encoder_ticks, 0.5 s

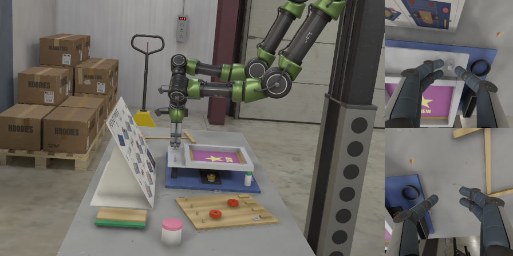R joints 8 16 79 40 -99 87, 560 -221 142, 0 0 -100, 0 -100 0, 40, tips 0 -29 145, 12 28 147, -12 28 146. L joints -12 18 69 42 -81 97, 563 43 106, -2 -3 -100, 0 -100 3, 21, tips 0 20 146, 12 -18 147, -12 -18 147. Torso joints 835. Base. Camera 627 1722 587, -7 -97 -24, -100 5 8
2142,2226,2949,2501,924,3033,40,0,-29,145,12,28,147,-12,28,146,1916,2256,2831,2522,1128,3154,21,0,20,146,12,-18,147,-12,-18,147,835,0,0,2048

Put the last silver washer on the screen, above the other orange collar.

2142,2225,2950,2501,923,3034,40,0,-30,145,12,28,147,-12,28,146,1944,2186,2949,2532,1088,3058,42,0,30,146,12,-29,147,-12,-30,147,835,0,0,2048
